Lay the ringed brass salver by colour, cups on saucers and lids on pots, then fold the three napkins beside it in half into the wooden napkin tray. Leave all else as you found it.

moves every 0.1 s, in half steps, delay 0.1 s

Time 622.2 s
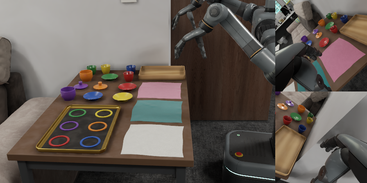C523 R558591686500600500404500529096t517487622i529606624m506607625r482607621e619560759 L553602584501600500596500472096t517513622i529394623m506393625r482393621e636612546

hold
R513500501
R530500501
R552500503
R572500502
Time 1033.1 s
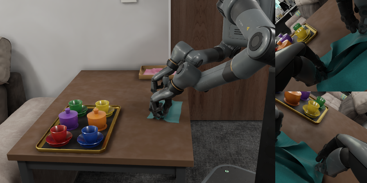C523 R517643566505599484401507515003t516537624i524557625m506556625r487540566e608605627 L515647530500600505596501471000t516464624i524449625m506445623r486457556e583560453

R496518500
R498518499
R501512498
hold
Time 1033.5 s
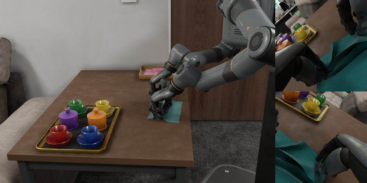C523 R516646566506598483402509516003t516537624i524557625m506556625r487540566e608605626 L515647530501600505596501471000t516464624i524449625m506445623r486457556e583560453

hold
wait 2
R500504500
R498506499
hold
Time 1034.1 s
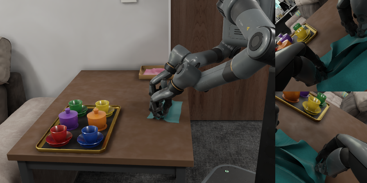C523 R516647566506598483402509516003t516537624i524557625m506556624r487540566e608605626 L515647530501600505596501471000t516464624i524449625m506445623r486457556e583560453

R498504499
R496504500
R490502503m500502501
R486502503m500503502
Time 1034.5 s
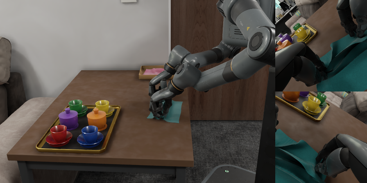C523 R515648566506598483402509516002t516537624i524557625m506554623r487540566e608605626 L515647530500600505596501471000t516464624i524449625m506445623r486457556e583560453

R481502504m500504502
R476504506
R474504505m500506503
R476504506
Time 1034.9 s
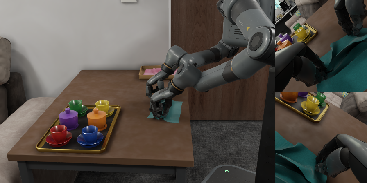C523 R512648567506598483402509516002t516537624i524557625m506553623r487540566e605604625 L515647530500600505596501471000t516464624i524449625m506445623r486457556e583560453

R477504504m500507504
R479504505m500508504
R483504504m500509504
R490504503m500510505 L501506498498500499500
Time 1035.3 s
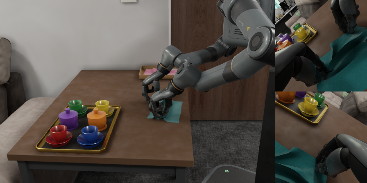C523 R507648568506598483402509516001t516537624i524556625m506553623r487540566e602602624 L515647530500600505596501471000t516464624i524449625m506445623r486457556e583560453

Rm500511505
Rm500511505
Rm500512505
Rt500499500i500501500m500513504
R497498501t500493500i501506500m500520504
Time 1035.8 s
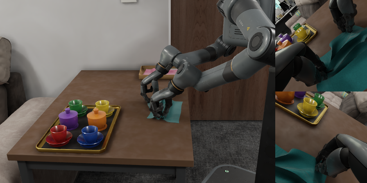C523 R506648568506598483402508516002t516537624i524557625m506554624r487540566e602602624 L515647530500600505596501471000t516464624i524449625m506445623r486457556e583560453

R499488502t500488500i501512500m500527503e491494514
R504478500502500501500t500484500i502516500m500531500e486488527
R510472497502498501500t500487500i501513500m500523497e485484533
R519474496504498501500m500500498e489484534
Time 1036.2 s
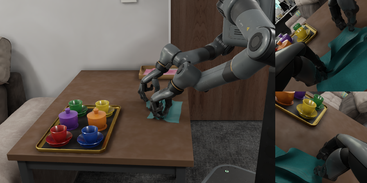C523 R506645568506598484402508516030t516527624i525567625m506579627r487540566e600600627 L515647530500600505596501471000t516464624i524449625m506445623r486457556e583560453

R526480495505496504500m500489499e498492527
R532486495507496505500m500486500e510500519
R534492496507496505500
R534498494509496504500
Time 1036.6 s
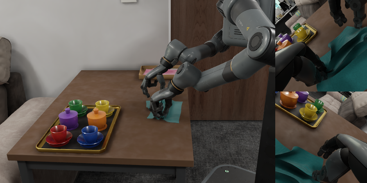C523 R511640567503599487401505514041t516519624i526575625m506578625r487540566e600599633 L515647530500600505596501471000t516464624i524449625m506445623r486457556e583560453

R534502494509494504500
R529506496507496505500
R525508497505496504500
R517510496
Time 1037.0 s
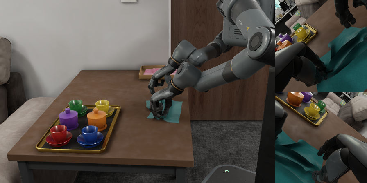C523 R519641566500600493401500511040t516519624i526575625m506575625r487540566e603600635 L515647530500600505596501471000t516464624i524449625m506445623r486457556e583560453

R510516497502498501500
R504518500
R500520500
R498514499
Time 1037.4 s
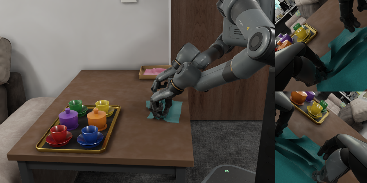C523 R521643566499600495400499509040t516519624i526575625m506575625r487540566e605601635 L515647530500600505596501471000t516464624i524449625m506445623r486457556e583560453

hold
R500500500
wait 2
R500504500
R500510500501502498500
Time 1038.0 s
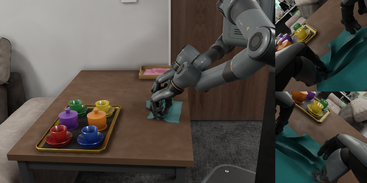C523 R521645566499600495400499509040t516519624i526575625m506575625r487540566e606601635 L515647530500600505596501471000t516464624i524449625m506445623r486457556e583560453

R500512500
R500512500500500500500
hold
hold
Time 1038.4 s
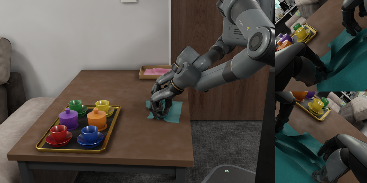C523 R521648566499600495400500510040t516519624i526575625m506575625r487540566e606602635 L515647530500600505596501471000t516464624i524449625m506445623r486457556e583560453

hold
hold
R501504498
hold
R500506500
Rt501500500
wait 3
Rt501505500i500496500m500496500
Ri500495500m500495500
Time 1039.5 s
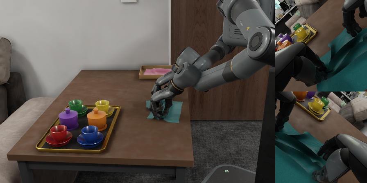C523 R521648566499600495400499510040t516519624i526575625m506575624r487540566e606602635 L515647530500600505596501471000t516464624i524449625m506445623r486457556e583560453

hold
Rt500506500i500495500m500495500
R500504500t501506500i500495500m500495500
Rt501502500i500495500m500495500
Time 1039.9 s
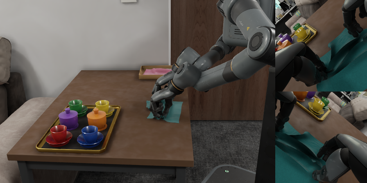C523 R522648566499600495400499509033t516520624i526569625m506570625r487540566e606602635 L515647530500600505596501471000t516464624i524449625m506445623r486457556e583560453

Ri500495500m500495500
Ri500495500m500495500
Ri500495500m500495500
Ri499495500m500494500
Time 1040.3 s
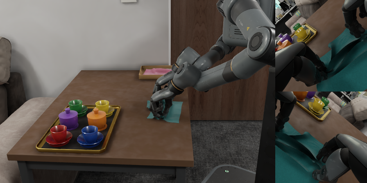C523 R521648566499600495400499510027t516520624i525563625m506565625r487540566e606602635 L515647530500600505596501471000t516464624i524449625m506445623r486457556e583560453

Ri499494500m500494500
Ri499494500m500494500
Ri499494499m500499499
Ri499494499
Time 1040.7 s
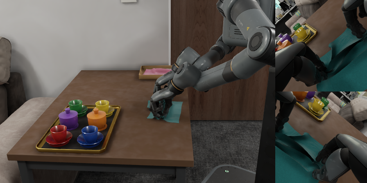C523 R521648566498600495400499510021t517521624i524556625m506561625r487540566e606602635 L515647530500600505596501471000t516464624i524449625m506445623r486457556e583560453

Ri499494500
R500506500
Ri500495499
Rt500511498m500498499
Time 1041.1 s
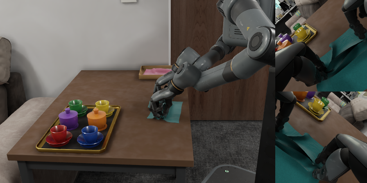C523 R521648566499600495400499510017t517522624i524551625m506560624r487540566e606602635 L515647530500600505596501471000t516464624i524449625m506445623r486457556e583560453

R500504500t501520495i499492496m500494498r500500497
Rt502529492i499489495m500490496
Rr500500497
Ri499490496m500494498r500500497
